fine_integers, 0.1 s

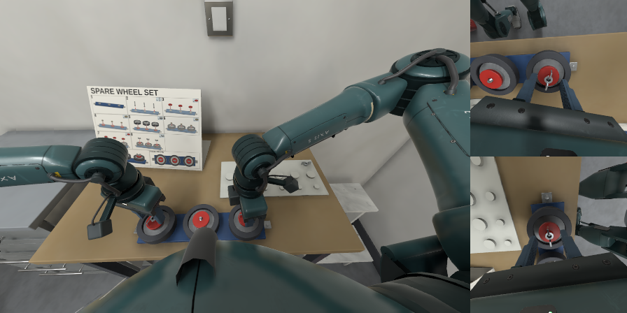R 292 -76 85, 0 0 -100, -100 -1 0, 46. L 326 171 85, 0 0 -100, 42 91 0, 46. Base. Head -10 45. Camera 110 -14 483, 70 -12 -70, -17 -99 0
29233,-7622,8507,22355,-22057,-67,4603,32588,17098,8494,-6685,-30681,31,4603,0,0,0,-1717,7806

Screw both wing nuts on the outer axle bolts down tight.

29235,-7630,8507,27286,-15668,-138,4602,32587,17099,8494,1347,-31377,36,4603,-15,1,-1,-1713,7806
